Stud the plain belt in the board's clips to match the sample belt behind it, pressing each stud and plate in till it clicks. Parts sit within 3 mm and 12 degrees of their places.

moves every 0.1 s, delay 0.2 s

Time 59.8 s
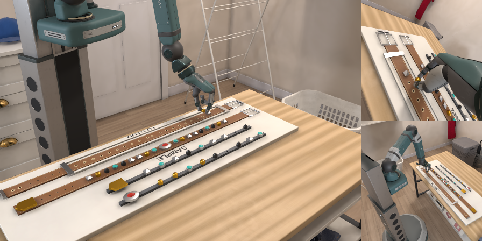C528 R524651558501600499592499461004t515532624i516560626m507544569e475515575

R501506500
R501503500
hold
hold
hold
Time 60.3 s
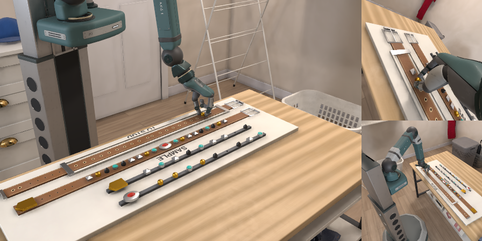C528 R524655559501600500592499461004t515532624i516560626m507544569e477517575

hold
R499501500t501503499
Rt500501500i500499500
Rt500499500i500501500
Rt500497500i500503500
Rt500495500i500505500
hold
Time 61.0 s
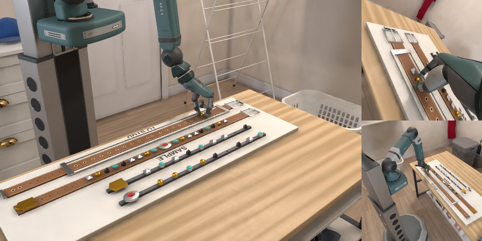C528 R524655559501600500592499461005t515532624i515560626m507544569e477517575

Rt500498500
Ri499502500
Ri499502500
hold
Ri500501500
hold
R500499499
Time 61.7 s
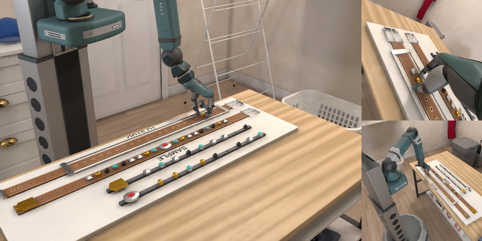C528 R524656559501600500592499461012t515527624i515566626m507544569e477517575

R500495499
R501491500t500501500m500500502
R504487498500500500500
R509485494
R518487487500501500500m499500502
R527491481m499500502
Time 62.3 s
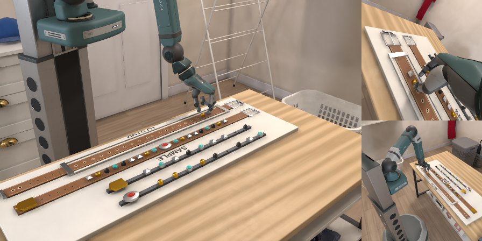C528 R525651558501600500592499461012t515528624i515566626m507544570e475514575

R535496476500501500500m500500502
R540499473500502500500m500500502
R541500472
R540500473m500500502
R536501475500501499500m500500501
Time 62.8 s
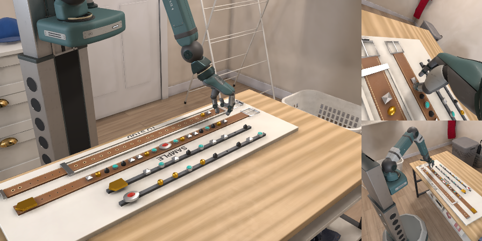C528 R545648545500600500591500458012t515528624i515566626m506544573e477520572

R530503478
R521505485500501499500
R512507492
R505506496
R501503498
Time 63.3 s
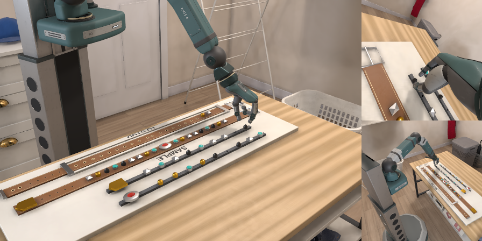C528 R560650536500600500590500457012t515528624i515566626m506544574e480531569

hold
hold
hold
R500505500
R500510500
R500510500
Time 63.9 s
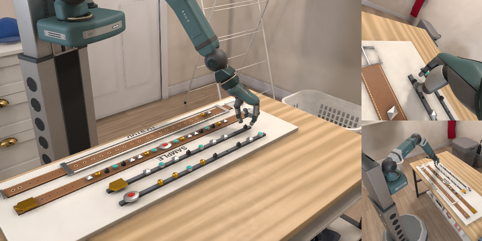C528 R560651535501600500590499457012t515528624i515566626m506544574e480532569

R500507500
R500504500
hold
hold
Rt500504500i500494500
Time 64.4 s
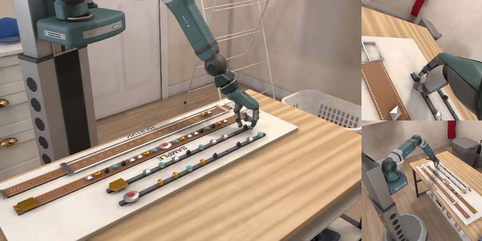C528 R560655535501600500590499457012t515528624i515566626m506544574e481536569

hold
Rt500504500i501493499
Rt500504500i501493499
Ri501494500
Rt500502499i500497499
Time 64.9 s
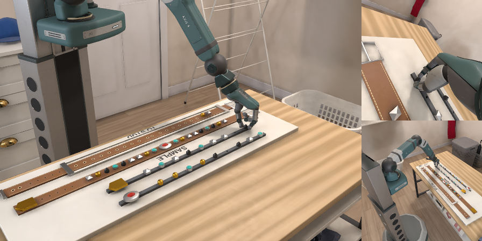C528 R560655535501600500590499457005t515532624i516560625m506544574e481536569

R500499500t500503499m500500497
R499495500
R499490501t501505499i501496499m500500497
R495487502m500500497
R490486505
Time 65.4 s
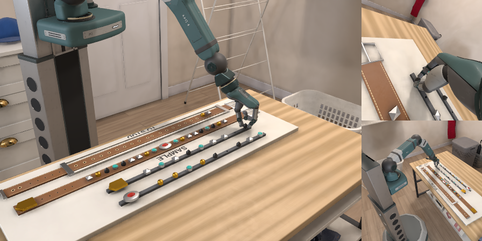C528 R560653535501600500590499457004t515532624i516559625m506544571e480534569

R479488510
R469492515
R460496519
R455499521
R453500522
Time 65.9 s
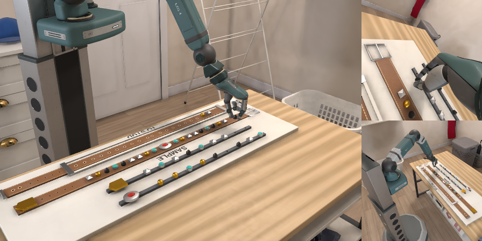C528 R546648542501600499590499457004t516533624i516559626m506544569e476520571

R453501522
R458503520
R464506517
R475511512
R486514507
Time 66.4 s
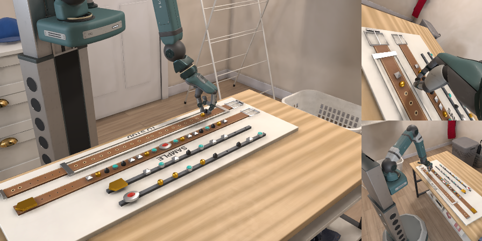C528 R524648552501600499590498457004t516533624i516559626m506544569e473512572

R494514503
R498510501
R499506500
R500503500500500500500
hold
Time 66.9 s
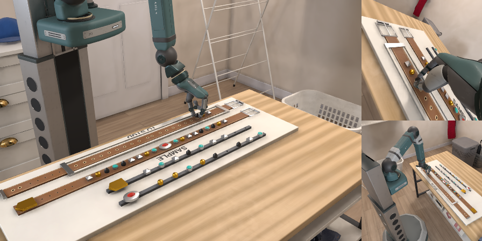C528 R518655554501600500590499457004t516533624i516559626m506544569e474516571

hold
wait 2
R501501499t500503499i500497499m500500499
Rt500501500i500499500
Rt500499500i500501500m500500501
Rt500497500i500503500m500500501
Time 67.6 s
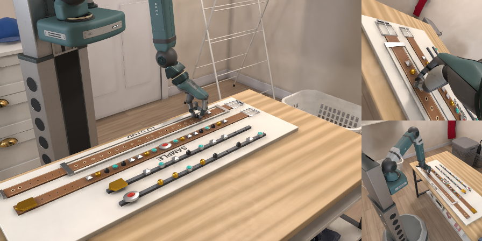C528 R519655554501600500590499457004t515532624i516559626m506544569e475517571

Rt500495500i500505500
hold
Rt500498500i499505500m500500501
Ri499503500m500500502
hold
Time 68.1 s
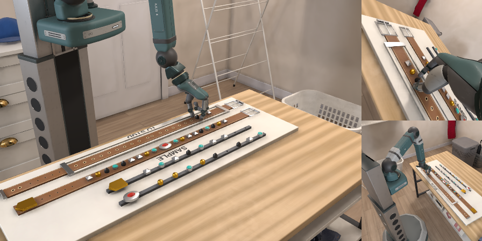C528 R519655554501600500590499457011t515527624i516564626m506544570e475517571

Rm500500502
Rm500500502
hold
Rm500500502
R500495500
R500490500t500499500i500501500
R503487498
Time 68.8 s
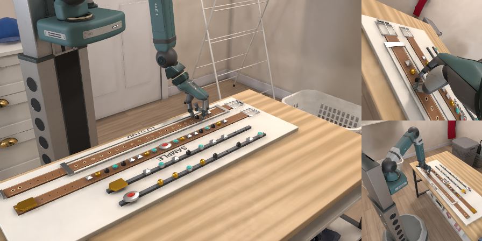C528 R519655554501600500590499457012t515528624i515566626m507544574e475517571

R508486495
R518488489
R527491483500501500500
R533495479
R537498476500501500500
